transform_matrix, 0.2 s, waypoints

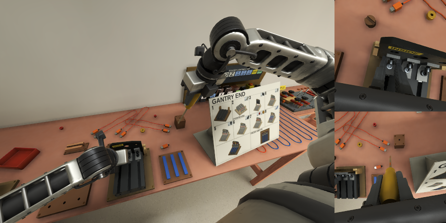R 386 -250 309, 37 0 -93, 0 -100 0, 25. L 417 58 78, 49 -9 -87, -18 -98 0, 18. Base. Camera 118 -35 537, 70 -31 -64, -41 -91 0
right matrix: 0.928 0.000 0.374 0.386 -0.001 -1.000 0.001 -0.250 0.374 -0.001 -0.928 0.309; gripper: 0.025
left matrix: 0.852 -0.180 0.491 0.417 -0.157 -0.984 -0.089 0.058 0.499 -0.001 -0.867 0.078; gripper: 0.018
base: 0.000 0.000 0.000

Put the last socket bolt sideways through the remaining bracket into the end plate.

right gripper: 0.015
left matrix: 0.852 -0.180 0.492 0.414 -0.156 -0.984 -0.090 0.059 0.500 0.000 -0.866 0.082
base: 0.000 0.000 0.001
